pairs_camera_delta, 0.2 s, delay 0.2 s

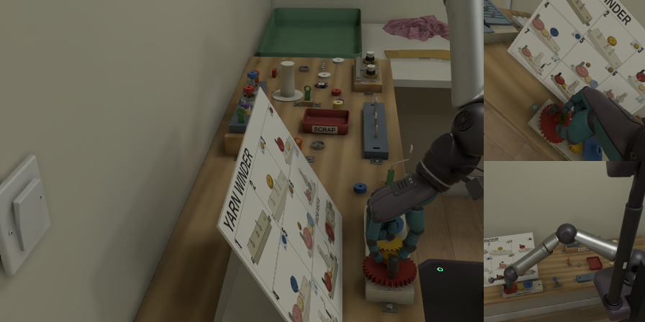R 234 147 991, 3 88 48, -100 3 0, 12, tips 13 28 124, 15 65 125, 7 45 70, -10 42 62, -22 40 57. Base. Camera 673, -3 -88 -48

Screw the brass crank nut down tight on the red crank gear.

position x=+0 y=+0 z=+0 rotation rx=+0.0 ry=+0.1 rz=+0.0 grip=+3 thumb thumb_x=-10 thumb_y=-1 thumb_z=+0 index index_x=+10 index_y=+1 index_z=+0 middle middle_x=+0 middle_y=+0 middle_z=+0 little little_x=+0 little_y=+0 little_z=+0 | base forward=+0 left=+0 turn_left=+0.0
